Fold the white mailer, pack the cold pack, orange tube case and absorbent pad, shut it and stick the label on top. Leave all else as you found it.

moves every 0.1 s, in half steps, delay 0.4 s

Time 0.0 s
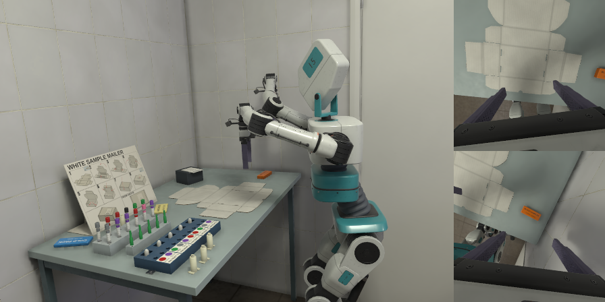C510 R564559748500600500520500598128e556526682 L520593664500600500520500598128e530535590

hold
R500494500 L500496500
R500482500e500482500 L500482500e500482500
R500466500e500466500 L500466500e500464500
R500454500e500456500 L500454500e500456500
R500448500e501454503 L500448500e502454501
R500452500e502456501 L500452500e502456501
R500462500e500460500 L500460500e500460500
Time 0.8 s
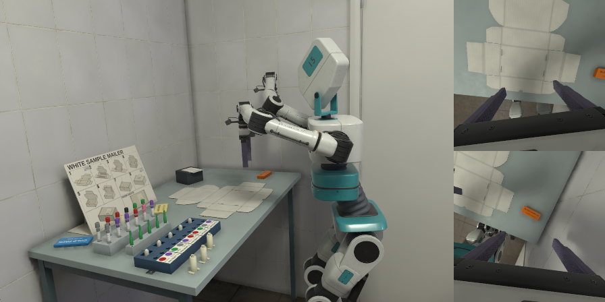C510 R564557748500600500520500598128e556524682 L520591664500600500520500598128e530533590

R500464500e500460500 L500462500e500462500
R500466500e498462499 L500466500e498462499
R500476500e497468496 L500476500e496468498
R500490500
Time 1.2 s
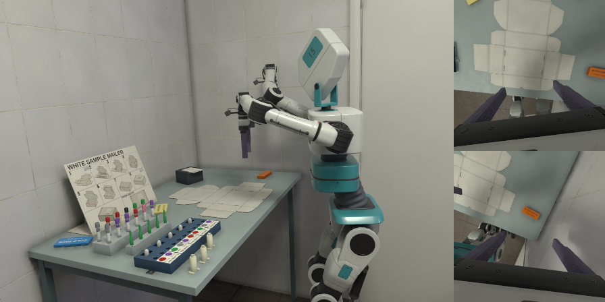C510 R564545748500600500520500598128e556514682 L520579664500600500520500598128e530523590

hold
hold
hold
hold
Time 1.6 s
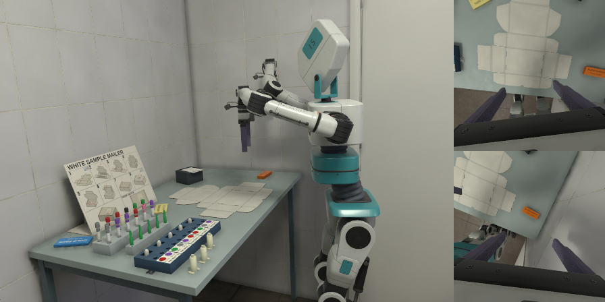C510 R564539748500600500520500598128e556506682 L520573664500600500520500598128e530515590

hold
L504500502501498498500
L510502507504494496500
L516504512507490490500e498502495
L524504519509486487500e500498496
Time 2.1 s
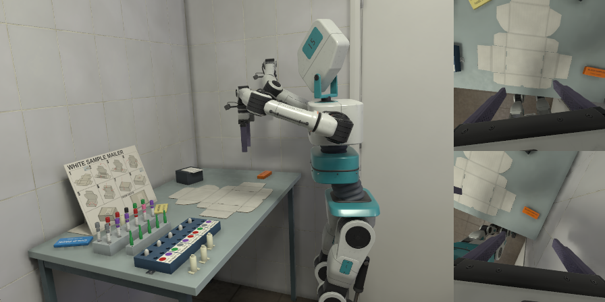C510 R564539748500600500520500598128e556506682 L520573664500600500520500598128e530515590

L532502525513482482500e497502492
L540500531516476477500e495506488
L547498537517470470500e494508490
L551492541518464464500e494508486
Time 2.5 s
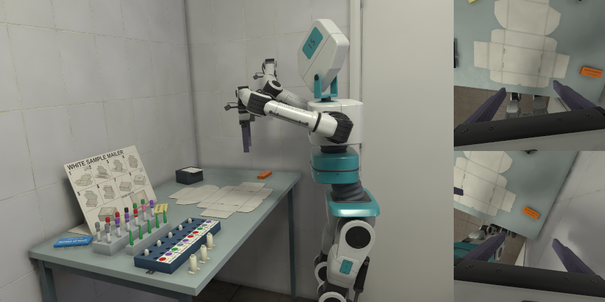C510 R564539748500600500520500598128e556506682 L522574666504600503515496599128e529515590

L555482547518460460500e494510481
L555472552517454453500e492512480
L553460555516448445500e491512478
L548450557513444437500e492512476
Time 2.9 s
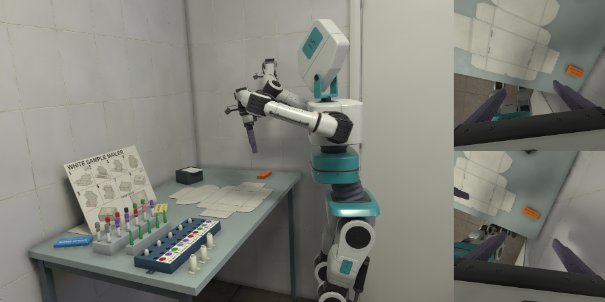C510 R564539748500600500520500598128e556506682 L530574672519597516495484599128e529516588

L538438559511440429500e492514476
L521424562506436420500e493516474
L500416558502434414500e492518471
L478412554498432405500e493518470
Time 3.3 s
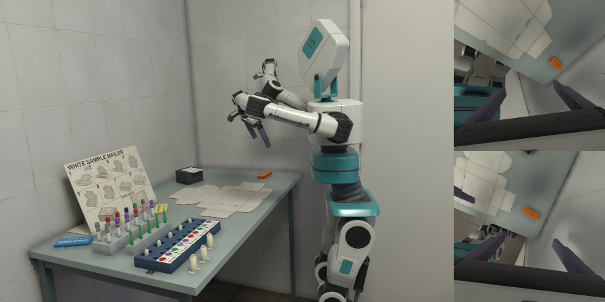C510 R564539748500600500520500598128e556506682 L542568684541582539455481587128e527518583

L454414548495432397500e494518468
L428422542493432389500e494520468
L399434533492432382500e494522468
L377456519490434377500e495524464
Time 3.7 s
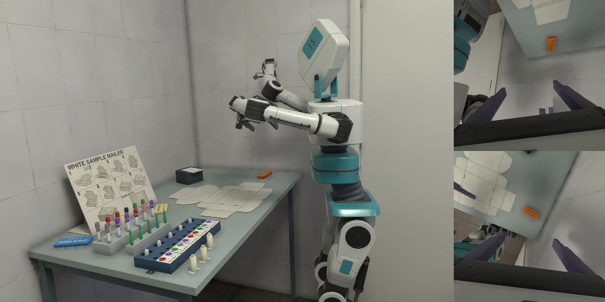C510 R564539748500600500520500598128e556506682 L547552697554550568417517554128e526521578

L360484502488436371500e496522467
L351514486490436368500e498522463
L348548469491436366500
L355580450491434366500
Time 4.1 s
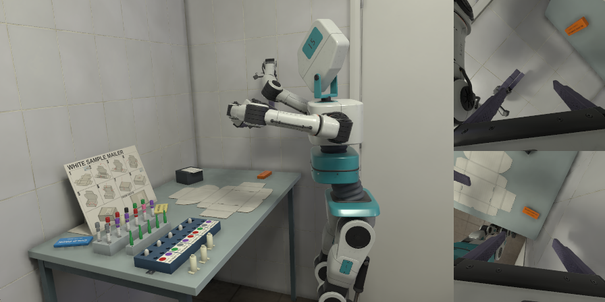C510 R564539748500600500520500598128e556506682 L535536706541517590437576515128e525524571

L361608429491430370500
L363626403492426382500
L365628375489422401500
L370614348482422424500
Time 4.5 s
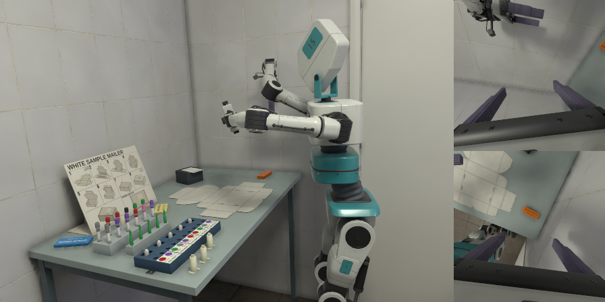C510 R564539748500600500520500598128e556506682 L499537703494504600542591499128e524529564

L380594329475426443500
L397574315470434456500
L424560311470442461500
L451548315472446462500
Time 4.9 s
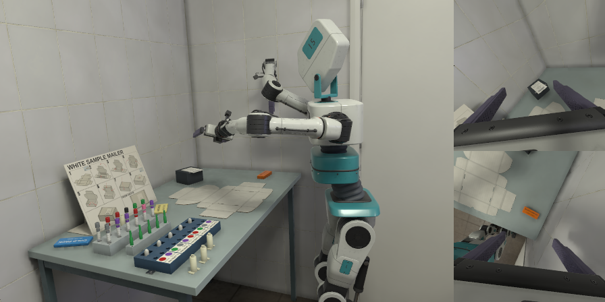C510 R564539748500600500520500598128e556506682 L469563682455533583589526538128e525532556

L479540327473452460500
L503532341478458460500
L522524357481462462500
L534516372483466462500
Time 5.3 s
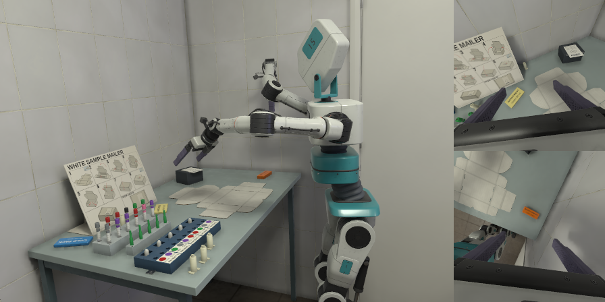C510 R564539748500600500520500598128e556506682 L447581642441567545565506576128e528530548

L543510390487472462500
L548504408490476466500e510488485
L548498421493480470500e509486487
L546494434495484471500
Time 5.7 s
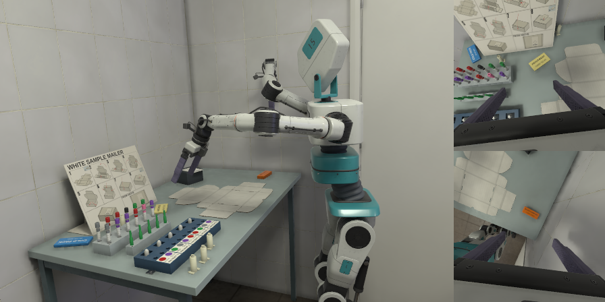C510 R564539748500600500520500598128e556506682 L447589606455588515537503593128e530528542

L544494448497488474500
L538494459497490479500
L532494467497492483500
L525494477500494487500
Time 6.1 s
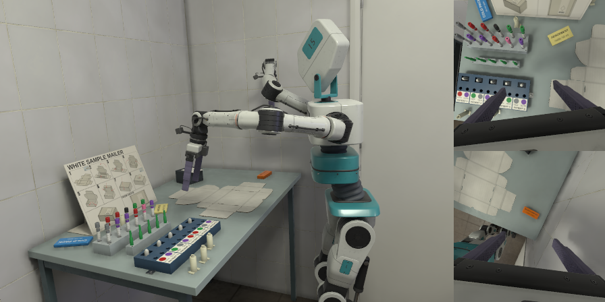C510 R564539748500600500520500598128e556506682 L458591584478598502519502598128e533526538

L516496486500496491500
L510498494498498495500
L504498497499498497500
hold
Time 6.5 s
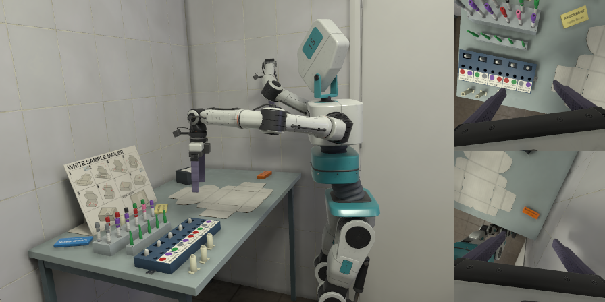C510 R564539748500600500520500598128e556506682 L467590575495600500511501599128e534526535

hold
R494496504502500501500
R467476526516494504500
R436454548533488505500e495510497
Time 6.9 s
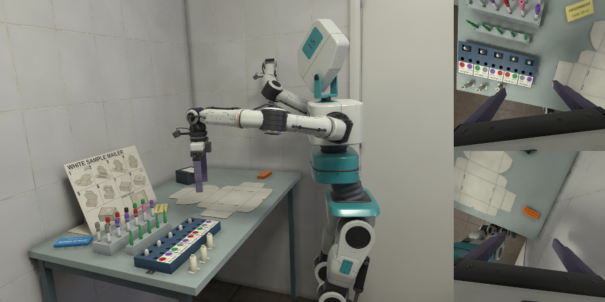C510 R564539748500600500520500598128e556506682 L470589573500600500509500600128e534526535

R416446552539486506500e490520497
R410446547538484508500e493516496
R408446537537482507500e493514496
R406446527535482506500e493516496
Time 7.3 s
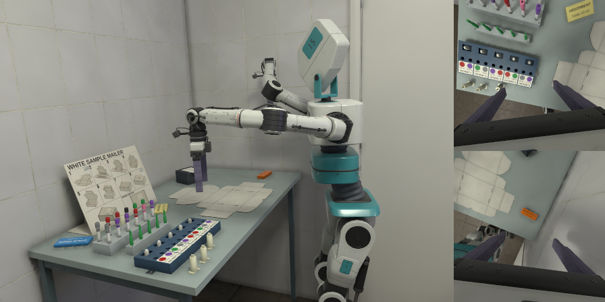C510 R561537751499600505518495598128e556506682 L470589573500600500508500600128e534526535

R401452516533480505500e492516498
R396458507529478505500e490524502
R394466494527476504500e490522497
R394476485525476504500e491522496
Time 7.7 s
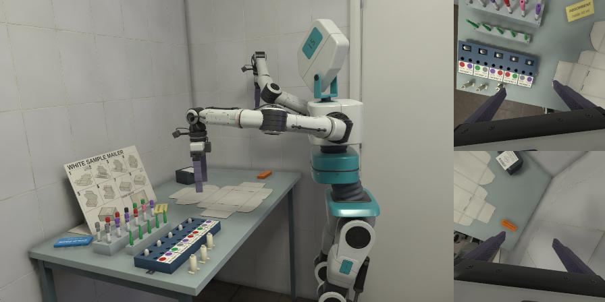C510 R544526760493595530508471595128e554510681 L470589573500600500508500600128e534526535

R393484476521476502500e493524496
R396494471521474499500e493520496
R400504464517474497500e493524496
R403514456514476498500e491520496
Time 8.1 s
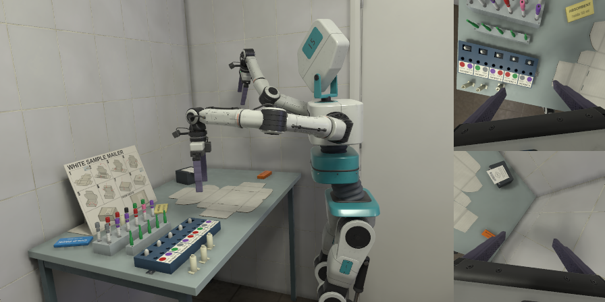C510 R519515762482584551493447585128e552514681 L470589573500600500508500600128e534526535

R409528455511476496500e493524496
R413538450507476495500e494526499
R418548448505476494500e494522495
R426556447504478493500e496524494
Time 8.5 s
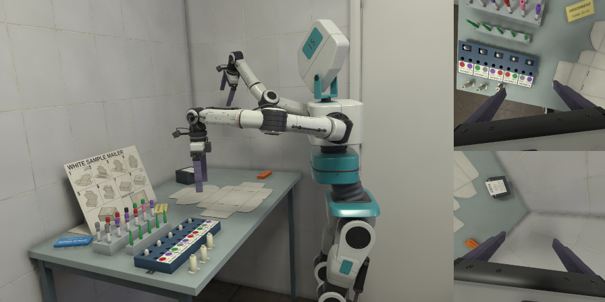C510 R496514755473576559478435573128e551519681 L470589573500600500508500600128e534526535

R434564445503480490500e496526500
R439572443501480489500e496528498
R448578447499482488500
R456584449497484487500
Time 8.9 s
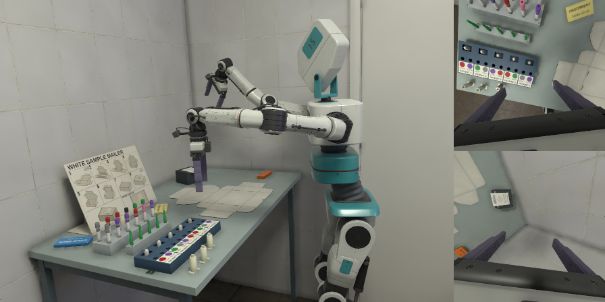C510 R476522743466573559463432563128e549524680 L470589573500600500508500600128e534526535

R462588450497484487500e496526500
R469584454496486489500e494528504
R482552473496492494500e496512503
R495516493
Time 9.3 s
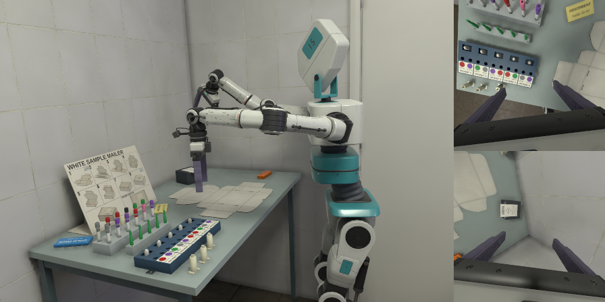C510 R463538731464576555448435556128e548529680 L470589573500600500508500600128e534526535

hold
hold
hold
hold
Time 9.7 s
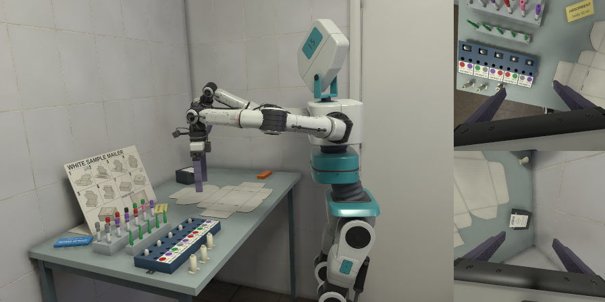C510 R457554722466579550438441552128e547533680 L470589573500600500508500600128e534526535

R499498502501498498500
R497498505503498499500
R495498511505498503500
R492498512508496502500
R491496513508494502500e497514505
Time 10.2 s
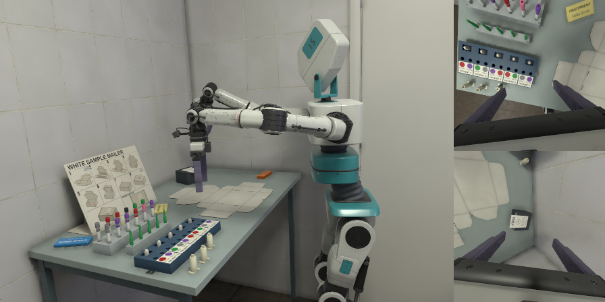C510 R457554722465580549438441552128e547533680 L470589573500600500508500600128e534526535

R490494515510492503500e498524504
R488494516513490502500e499524502
R487492513514488503500e497526501
R485490513517488502500e499528502 Le502496501
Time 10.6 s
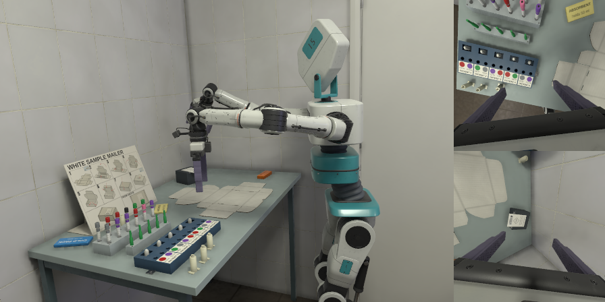C510 R456554724464578552437439548128e547534680 L470589573500600500508500600128e534526535

R481488511519486503500e498528499
R479482507522484504500e500534500 Le500494500
R477484497525480504500e499540502
R476480490526478502500e504540502
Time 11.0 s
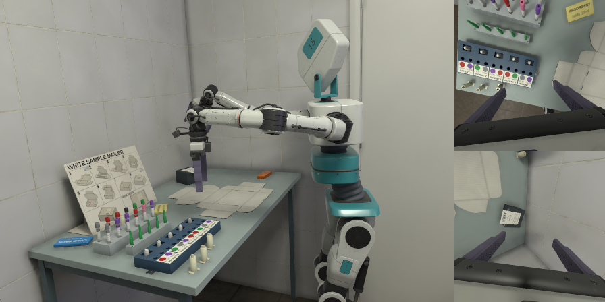C510 R453552727458572555435434537128e547539681 L470589573500600500508500600128e534527535

R474478480529476501500e507542499
R471478468532472503500e504546500
R469480454535468502500e507550499
R471482437538466501500e508550497
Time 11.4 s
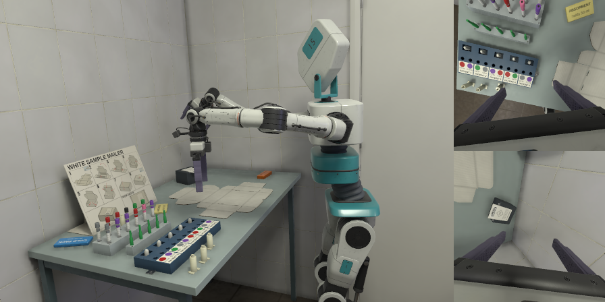C510 R449549728451563560434428520128e547546681 L470589573500600500509500600128e534525535

R470484416538462501500e512552499
R472490395540458500500e515554501
R477500375543456499500e517554502
R486510352543452499500e521558497
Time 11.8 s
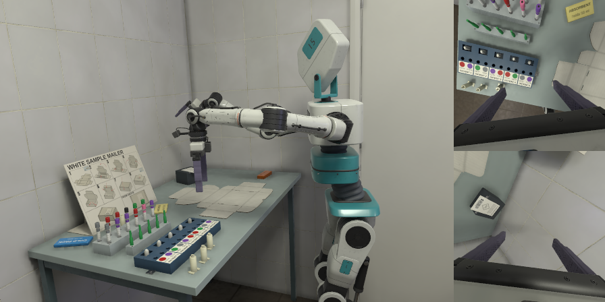C510 R442544721435545562434426485128e548556681 L470589573500600500508500600128e534525535

R498518334547448501500e525560499
R506514331560444505500e529562510
R503488381579452517500e526556529
R492450467590472529500e518540549
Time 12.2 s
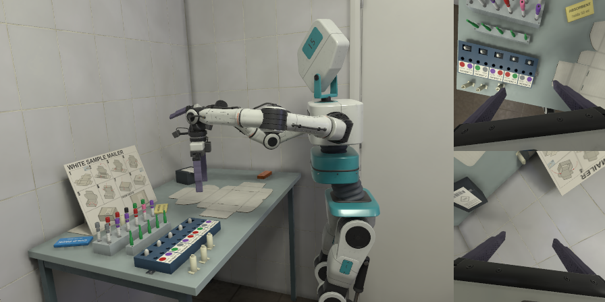C510 R437542698418527550446438444128e551568681 L470589573500600500508500600128e534525535

R488424532594490536500e511524563
R494414557596500536500e509514572
R502420555598504535500e511508572
R508436542602506533500e514506572
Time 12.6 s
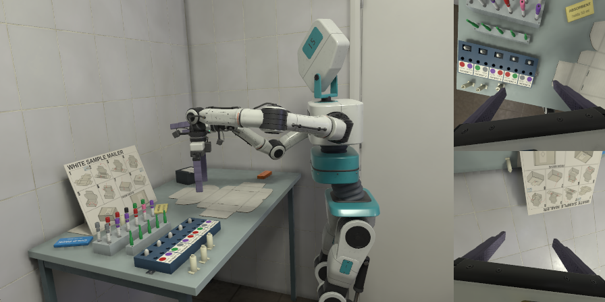C510 R438543664403504522477473406128e557581683 L470589572500600500508500600128e534525535

R514460525607508528500e517504569
R518482509608506525500e518500567
R521500493608504525500e518496563
R522512473606498521500e512488557
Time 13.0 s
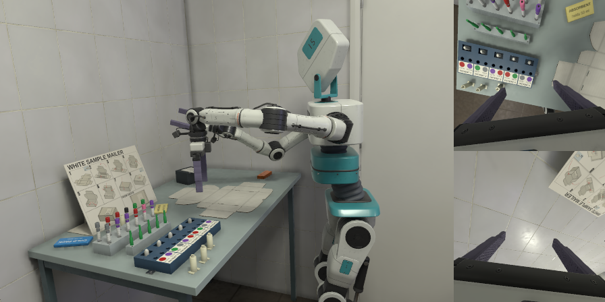C510 R436526673406466508478539411128e559584698 L470589573500600500508500600128e534525535

R523526453606492517500e506476552
R528528443596484514500e500466545
R532538440589478509500e495456538
R531554451587478501500e492450534
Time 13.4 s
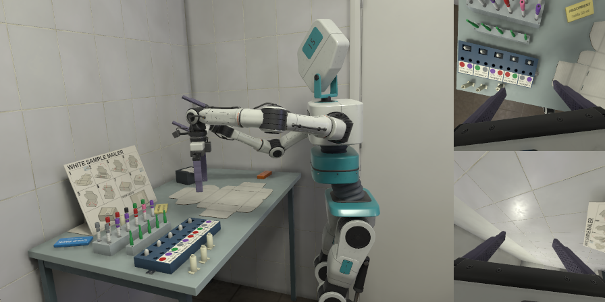C510 R440521676415452477461585466128e562584713 L470589573500600500508500600128e534525535

R529564472583482494500e491448531
R527576500580486491500e494448530
R528582529579490485500e497446530
R529586550575492479500e495444524
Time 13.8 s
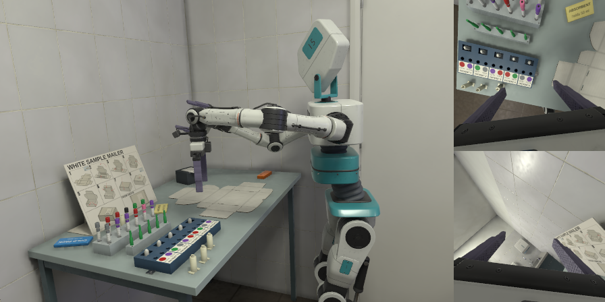C510 R446528665424475439450582528128e563577724 L470589573500600500508500600128e534525535

R533592550571494470500
R539596521559496462500
R538590477538498459500e478448485
R536582446522500460500e477452475
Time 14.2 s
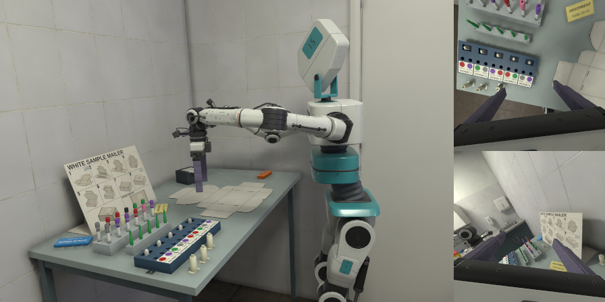C510 R452544664432522430449554567128e561566730 L470589573500600500508500600128e534525535

R534574441513502464500e477462471
R534570450512504468500e480464472
R532566462514508471500e484466474
R530558475517510475500e483466471
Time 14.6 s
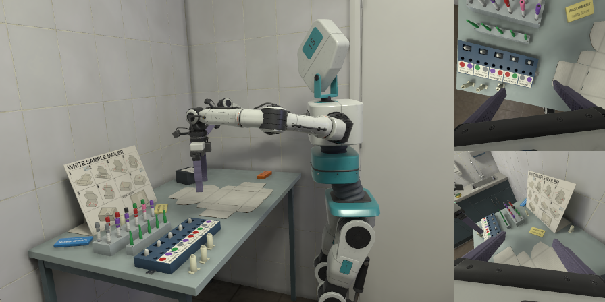C510 R460564669445565447457533584128e559554731 L470589573500600500508500600128e534525535

R527556487517512475500e485472472
R524550496517512479500e488472474 Le500498500
R522544504516514481500e493472479
R518538513517516484500e493474479
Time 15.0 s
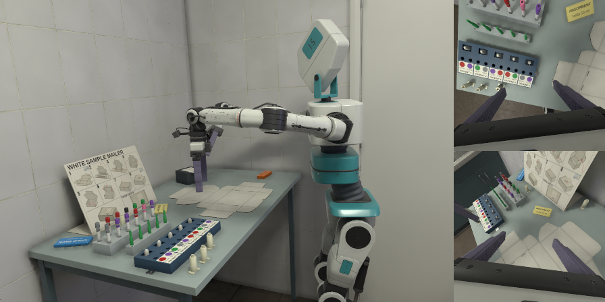C510 R467579659461580456467533589128e554546725 L470589573500600500508500600128e534526535

R516532517518514487500e495476479
R515528519516514490500e494474481
R513524520513514491500e496480485
R509518522513512493500e495482484
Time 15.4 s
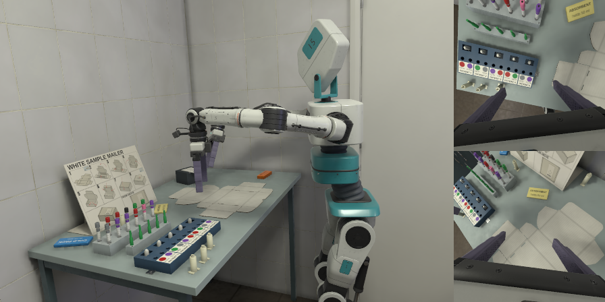C510 R473592657473592472483524596128e552539719 L470589573500600500508500600128e534525535

R507516521513512493500e495484482
R505512521512512495500e498486486
R506510519509510496500e498488490
R504506515508508497500e501490494
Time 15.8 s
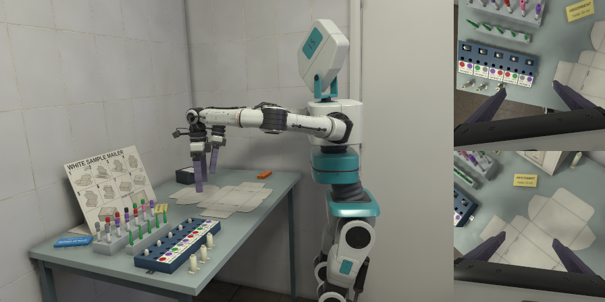C510 R476598661478597487496513599128e551534715 L470589573500600500508500600128e534525535

R503504513507506499500e499492493
R502504510505504498500e499494493
R502502505503502499500
hold
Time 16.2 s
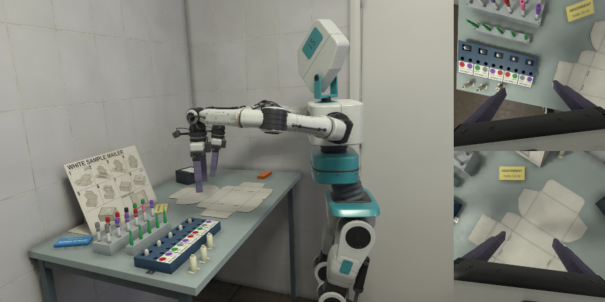C510 R478601666482598497505504600128e550531713 L470589573500600500508500600128e534525535

hold
hold
B500500499
B500500490
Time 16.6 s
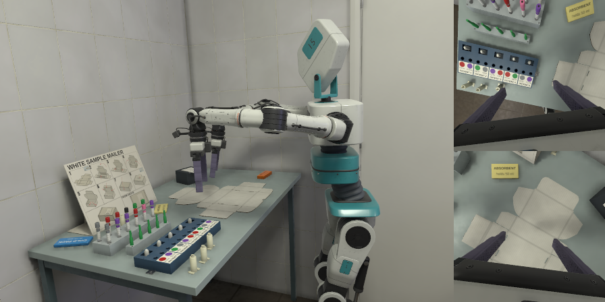C510 R478602668483598501508500600128e550530711 L470589573500600500508500600128e534525535

B499500474
R500500504 L500500504 B498500458
L499500506 B497500445
R501500503 B497500437
R500500500500502500500 L499500502500502500500 B497500435
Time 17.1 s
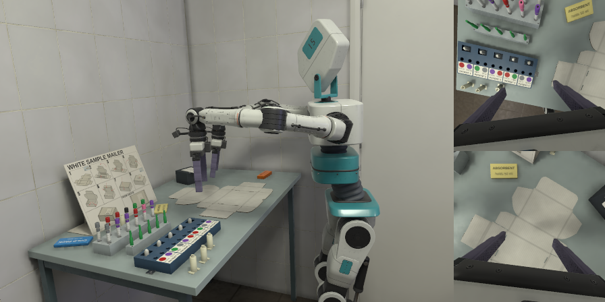C510 R479602669483598502510500600128e551530712 L469589574500600500510500600128e533525536

R500500500 B497500438
B497500445
L500498498 B498500456
B499500470
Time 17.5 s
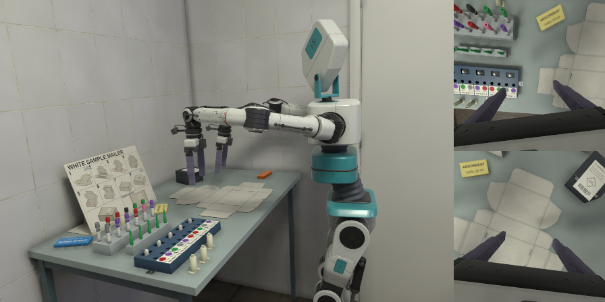C510 R488602692483598505525500597128e566530723 L463589600500600500525500597128e521525552

R498500498 L498500496 B499500487
R496500496500498500500 L499502494
hold
L500500500
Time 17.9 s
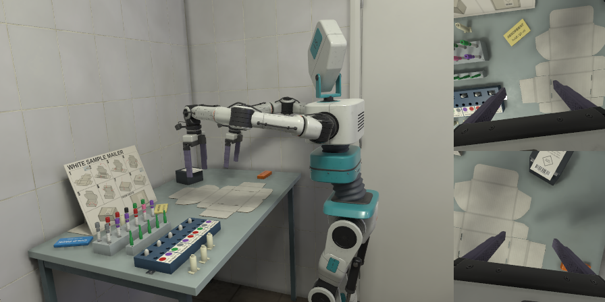C510 R502602715484598507542500591128e584530731 L462589628500600500542500591128e510525571

hold
hold
hold
E501500
